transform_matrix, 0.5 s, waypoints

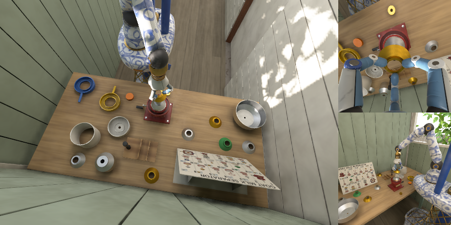R 409 197 249, 0 0 -100, 77 64 0, 35, tips 0 -26 133, 21 14 132, -22 13 132. Base. Camera 800 271 942, -39 0 -92, -16 99 6
matrix: -0.643 0.766 -0.004 0.409 0.766 0.643 0.000 0.197 0.002 -0.003 -1.000 0.249; gripper: 0.035; thumb: 0.000 -0.026 0.133; index: 0.021 0.014 0.132; middle: -0.022 0.013 0.132
base: 0.000 0.000 0.000

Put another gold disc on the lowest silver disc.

matrix: -0.643 0.766 -0.003 0.409 0.766 0.643 0.000 0.197 0.002 -0.003 -1.000 0.187; gripper: 0.021; thumb: 0.000 -0.019 0.129; index: 0.010 0.009 0.126; middle: -0.013 0.006 0.126
